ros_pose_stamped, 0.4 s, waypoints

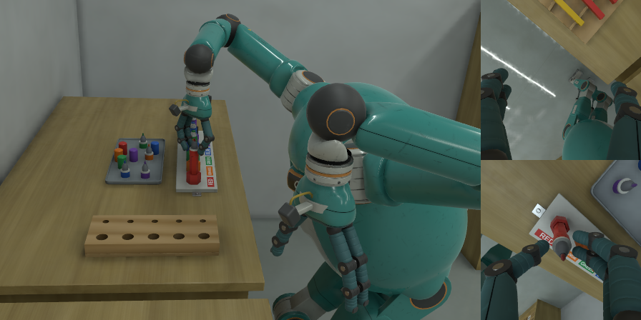R 385 -189 116, 3 -3 -100, 67 -74 4, 29, tips 0 -24 145, 12 23 147, -12 22 147. L 239 498 215, 0 0 -100, 57 -82 0, 126, tips 0 75 145, 12 -74 147, -12 -74 147. Base. Camera 434 1098 653, -12 -91 -40, -99 11 5
right_pose: {position: {x: 0.3845, y: -0.1892, z: 0.1163}, orientation: {x: 0.934, y: 0.357, z: 0.007, w: 0.021}}
right_gripper: {position: 0.0291}
right_thumb: {thumb_x: 0.0000, thumb_y: -0.0235, thumb_z: 0.1455}
right_index: {index_x: 0.0115, index_y: 0.0230, index_z: 0.1467}
right_middle: {middle_x: -0.0115, middle_y: 0.0223, middle_z: 0.1469}
left_pose: {position: {x: 0.2392, y: 0.4978, z: 0.2149}, orientation: {x: -0.955, y: -0.297, z: 0.000, w: 0.000}}
left_gripper: {position: 0.1261}
left_thumb: {thumb_x: 0.0000, thumb_y: 0.0751, thumb_z: 0.1455}
left_index: {index_x: 0.0115, index_y: -0.0741, index_z: 0.1465}
left_middle: {middle_x: -0.0115, middle_y: -0.0741, middle_z: 0.1465}
base: {forward: 0.0000, left: 0.0000, turn_left: 0.000}

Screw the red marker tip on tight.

right_pose: {position: {x: 0.3844, y: -0.1911, z: 0.1161}, orientation: {x: 0.691, y: 0.722, z: 0.014, w: 0.013}}
right_gripper: {position: 0.0303}
right_thumb: {thumb_x: 0.0000, thumb_y: -0.0232, thumb_z: 0.1454}
right_middle: {middle_x: -0.0115, middle_y: 0.0234, middle_z: 0.1469}
left_pose: {position: {x: 0.2392, y: 0.4978, z: 0.2148}, orientation: {x: -0.955, y: -0.297, z: 0.000, w: 0.000}}
base: {forward: -0.0001, left: 0.0000, turn_left: 0.000}
